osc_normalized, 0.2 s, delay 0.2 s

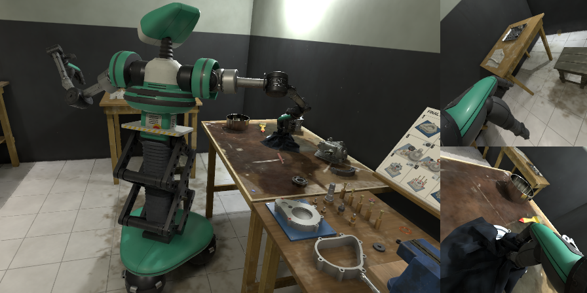R 408 -559 45, 1 0 -100, 58 81 1, 1, tips 16 36 125, 22 52 126, 4 52 126, -13 47 121, -28 49 109. L 242 677 227, 0 0 -100, -100 0 0, 96, tips 15 12 123, 21 -106 124, 4 -106 125, -13 -107 122, -28 -104 102. Base. Camera -1135 -585 581, 89 22 -39, 27 -96 6

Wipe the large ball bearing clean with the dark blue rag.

[0.000, 0.000, 0.064, 0.000, 0.000, 0.000, 1.00, 0.000, 0.000, 0.000, 0.000, 0.000, 0.000, 0.000, 0.000, 0.000, 0.000, 0.000, 0.000, 0.000, 0.000, 0.000, 0.000, 0.000, 0.000, 0.000, 0.000, 0.000, -1.00, 0.000, 0.000, 0.000, 0.000, 0.000, 0.000, 0.000, 0.000, 0.000, 0.000, 0.000, 0.000, 0.000, 0.000, 0.000, 0.000, 0.000, 0.000]
